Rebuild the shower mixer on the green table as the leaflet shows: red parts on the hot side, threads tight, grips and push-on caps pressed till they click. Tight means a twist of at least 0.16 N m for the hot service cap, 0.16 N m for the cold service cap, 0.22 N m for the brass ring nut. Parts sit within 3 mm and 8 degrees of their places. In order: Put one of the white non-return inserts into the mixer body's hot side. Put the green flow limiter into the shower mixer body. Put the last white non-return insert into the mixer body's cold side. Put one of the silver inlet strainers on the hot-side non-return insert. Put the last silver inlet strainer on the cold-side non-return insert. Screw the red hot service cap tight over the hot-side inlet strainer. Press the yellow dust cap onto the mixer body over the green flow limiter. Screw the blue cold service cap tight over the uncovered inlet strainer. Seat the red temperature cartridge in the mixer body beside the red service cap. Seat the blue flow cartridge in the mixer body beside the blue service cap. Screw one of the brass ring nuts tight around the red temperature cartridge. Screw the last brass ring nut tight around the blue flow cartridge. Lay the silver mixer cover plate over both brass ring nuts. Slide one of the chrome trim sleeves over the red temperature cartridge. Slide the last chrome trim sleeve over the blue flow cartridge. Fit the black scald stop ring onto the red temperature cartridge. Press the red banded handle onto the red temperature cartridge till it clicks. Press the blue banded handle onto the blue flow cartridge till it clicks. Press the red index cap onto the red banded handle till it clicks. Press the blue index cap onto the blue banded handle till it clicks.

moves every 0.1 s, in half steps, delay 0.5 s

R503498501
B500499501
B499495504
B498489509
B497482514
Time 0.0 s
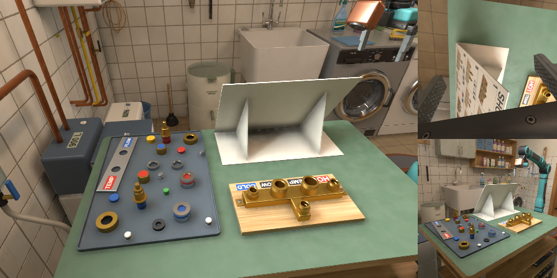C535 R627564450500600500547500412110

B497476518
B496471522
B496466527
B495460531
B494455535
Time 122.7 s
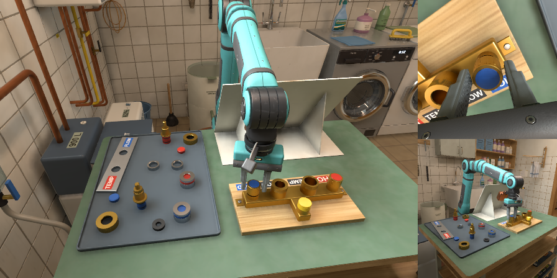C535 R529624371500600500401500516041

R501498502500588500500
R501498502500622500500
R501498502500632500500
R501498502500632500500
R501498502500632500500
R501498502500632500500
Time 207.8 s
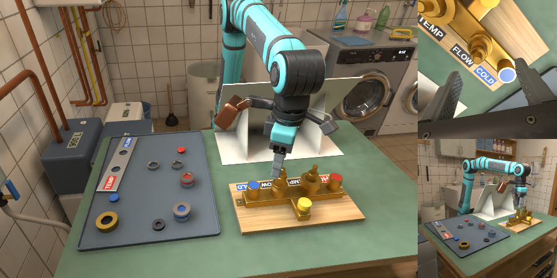C535 R540607371501600500469501405066

R371532480499410503500
R370532479498410501500
R371530480498410501500
R372530479498412501500
R372530479498412501500
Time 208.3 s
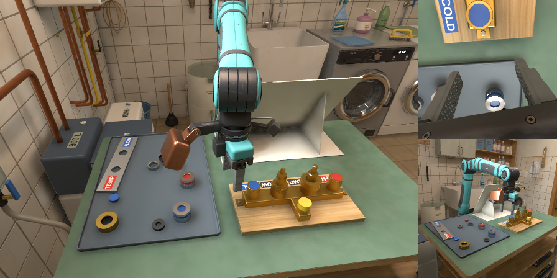C535 R514612367501600500530500404066

R373528481498412501500
R373530481500412500500
R373528481500412500500
R373530481500416500500
R373528481498430501500
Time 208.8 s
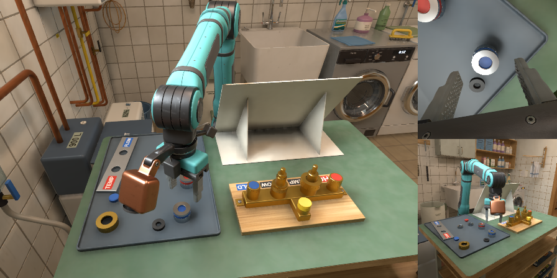C535 R483620362500600500587500451066

R381526481498446501500
R400522484499468503500
R427516489501484502500
R460506495
R484500500
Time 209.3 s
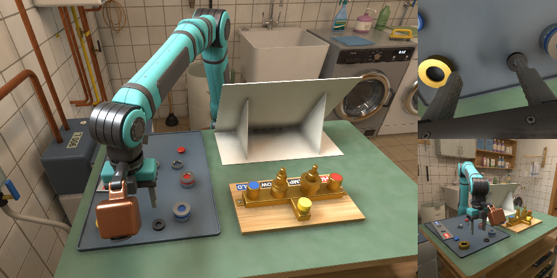C535 R458627357501600500600499510066

hold
hold
hold
hold
R504496502
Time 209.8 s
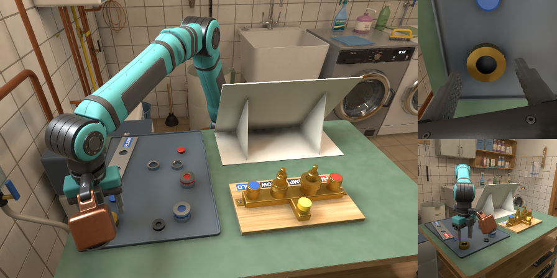C535 R437632354500600500594499535066

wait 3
R501514502
R501530502
R501538502
R502532503
R502518503
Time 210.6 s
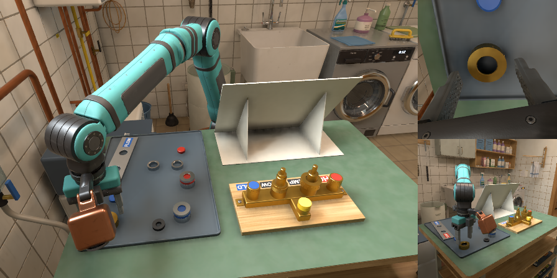C535 R437632354500600500594500535066

R502508503
R501502502
hold
hold
R501496502498500501466
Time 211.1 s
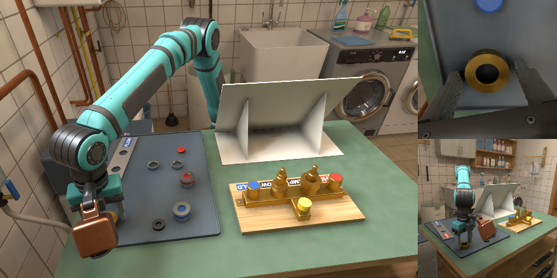C535 R437638354500600501594500534066

hold
hold
hold
hold
hold
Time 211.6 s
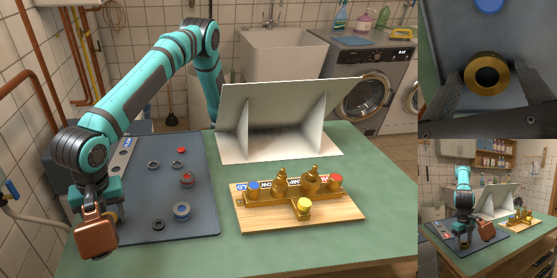C535 R437639354500600500594500534064

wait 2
R517482506500498500500
R537466508500494500500
R574452515500476500500
R603448519500456500500
R624448523500428500500
R630450524499408498500
R630452524501396497500
R628454525501392497500
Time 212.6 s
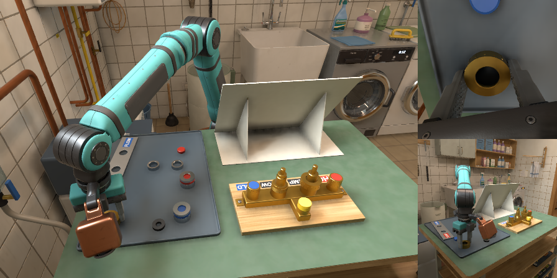C535 R438638354500600500594500535051

R630454524502392499500
R630452524502392499500
R632452525502392499500
R632454525502390499500
R631454523502390499500
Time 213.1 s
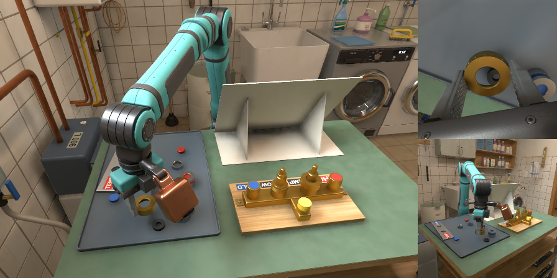C535 R464627359500600499562501579051

R630452524502390499500
R630454524502392499500
R630452524499392498500
R631454523499392498500
R631454523502394499500
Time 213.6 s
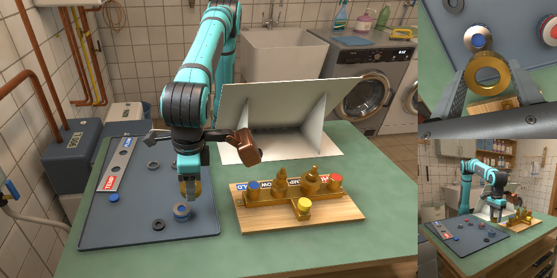C535 R492618364500600500483500599051

R631460523502410499500
R625470524500430500500
R600492521500458500500
R568510514500478500500
R534516506
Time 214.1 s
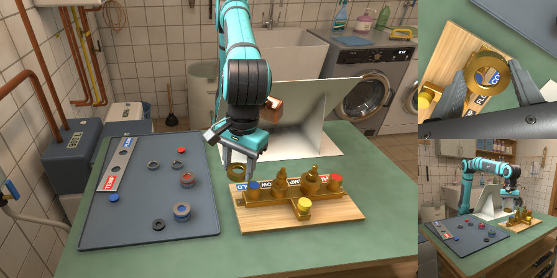C535 R518609368500600500420500561051

hold
R502500503
hold
hold
hold
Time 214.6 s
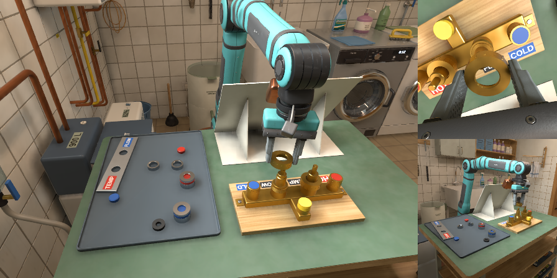C535 R544603373499600500400499508051

hold
hold
R498496501
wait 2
R499504503
R499514503
R499532503
R499548503
R499554503
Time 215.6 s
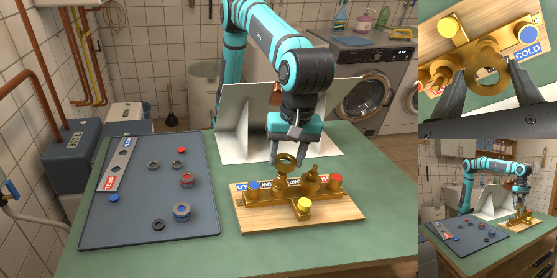C535 R547605373500600500400500507051

R499552503
R499544503
R498538501
R499530503
R499520503
